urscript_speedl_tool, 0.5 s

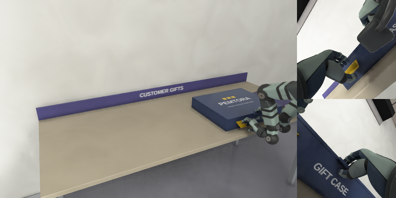R 758 728 1405, -35 47 81, -18 -88 44, 23, tips 12 23 105, 18 58 106, 4 58 106, -11 57 102. L 645 754 1292, -32 58 75, 23 82 -53, 40, tips 13 -13 104, 17 -65 105, 3 -65 105, -10 -66 102. Base. Camera 813, 0 40 92, 100 1 0

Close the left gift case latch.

speedl(in_tool([-0.001, 0.001, -0.001, 0.00, 0.00, 0.00]), a=5) # right
rq_move(233) # right
set_thumb([0.000, 0.000, 0.000]) # right
set_index([0.001, -0.002, -0.002]) # right
set_middle([0.000, -0.003, -0.001]) # right
set_ring([0.000, 0.000, 0.000]) # right
speedl(in_tool([-0.004, -0.006, 0.011, 0.00, 0.13, 0.09]), a=5) # left
rq_move(131) # left
set_thumb([0.000, 0.000, 0.000]) # left
set_index([0.000, 0.000, 0.000]) # left
set_middle([0.000, 0.000, 0.000]) # left
set_ring([0.000, 0.000, 0.000]) # left
set_base([0.000, 0.000, 0.000])
